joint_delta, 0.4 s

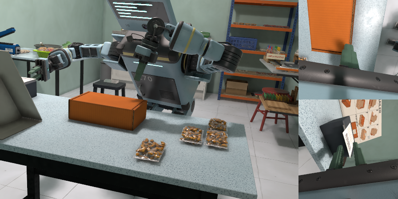R joints 158 101 -128 122 14 -8 -23, 572 -435 83, 95 26 -17, 17 4 98, 24. L joints 144 39 -77 104 98 -92 -21, 556 135 161, 21 -20 -96, -98 -4 -20, 0. Torso joints 172. Base. Camera 1556 682 382, -87 -42 -26, -46 89 8

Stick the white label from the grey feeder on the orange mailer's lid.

R624466370473420489586500 B500500500
